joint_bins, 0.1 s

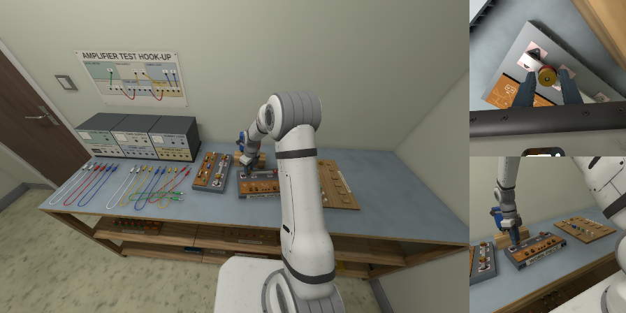R joints -14 36 102 0 41 -37, 586 129 75, 0 0 -100, 78 -63 0, 33. Torso joints 531. Base. Camera 6 157 717, 73 6 -68, 9 -100 0

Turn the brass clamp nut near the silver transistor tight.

128 128 128 128 128 127 77 128 128 128 128
